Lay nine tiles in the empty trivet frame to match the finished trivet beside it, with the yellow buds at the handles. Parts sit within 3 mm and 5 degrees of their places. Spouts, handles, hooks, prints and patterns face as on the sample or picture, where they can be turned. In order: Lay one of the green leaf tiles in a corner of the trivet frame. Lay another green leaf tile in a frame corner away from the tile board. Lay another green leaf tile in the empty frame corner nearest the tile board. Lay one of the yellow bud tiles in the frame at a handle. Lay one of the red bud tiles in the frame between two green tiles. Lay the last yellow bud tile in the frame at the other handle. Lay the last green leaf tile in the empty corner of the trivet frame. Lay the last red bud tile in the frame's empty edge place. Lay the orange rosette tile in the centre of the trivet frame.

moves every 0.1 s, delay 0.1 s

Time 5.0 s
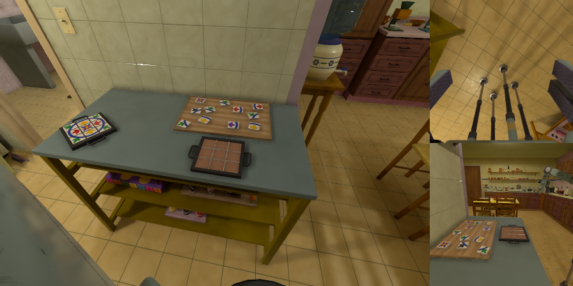C543 R618575256504600498540497408120e575551185 E534543

hold
B503502505
B510508517
B519516535
B527524551
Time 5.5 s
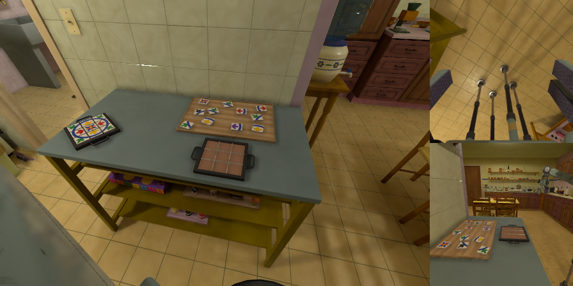C543 R618576257504600499539498408120e575551183 E534543

B533530562
B536532567
B537533568
B534530563
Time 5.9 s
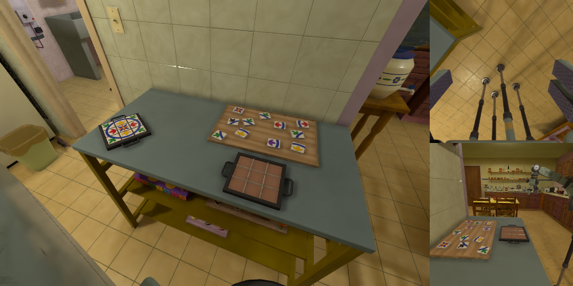C543 R618576257504600499540497408120e575551180 E534543

B528524552
B519517538
B510509520
hold
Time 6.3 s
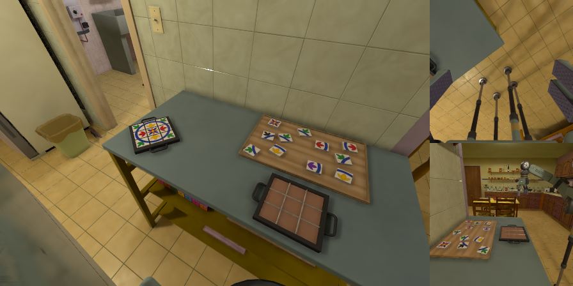C543 R618576256504600498540496408120e575550183 E534543

hold
hold
hold
hold
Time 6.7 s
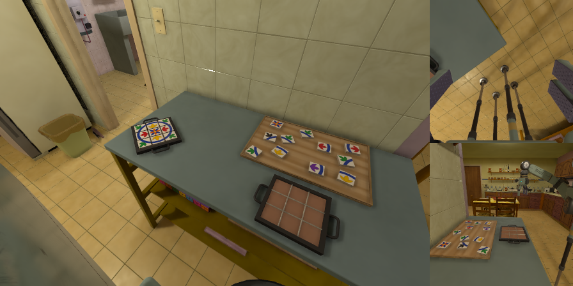C543 R618576256504600498539497408120e575551185 E534543

hold
R500501506500501500460e500495503
R501502514500502500460e500487507
R502504531500505500460e505480518
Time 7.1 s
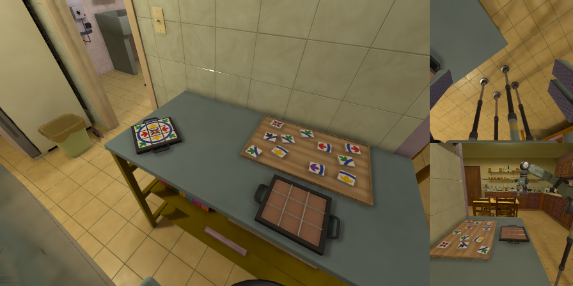C543 R618576257504600499539497408120e575550185 E534543

R503507546501508500460e515482530
R503510558501510500460e525492540
R504512562501511501460
R503514564501511501468
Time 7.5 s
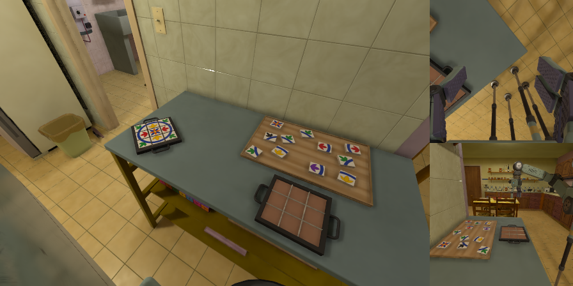C543 R619579277503600498528498404086e581544196 E534543

R504515564501511500500e523499550
R503517564501511500500e519499551
R504519565501511500500e517502554
R504521565501511500500e515506555
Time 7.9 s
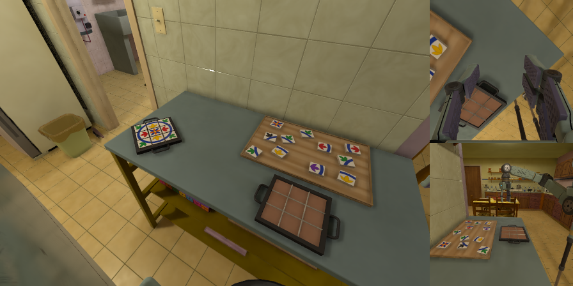C543 R620584300502600498514498401059e591543217 E534543

R504523564501511500500e512509556
R504524564501511500500e509512556
R504526563502511500500e506514557
R504528563501511499500e502517559
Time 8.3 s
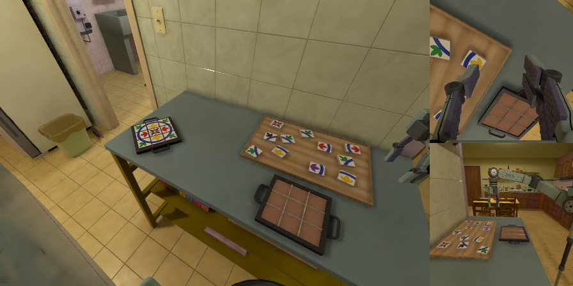C543 R622595329500600499497499400059e596547241 E534543

R504529562501511499500e497518560
R503529560501510500500e493520560
R503528556501510500500e489520557
R503522541501507500500e489515541
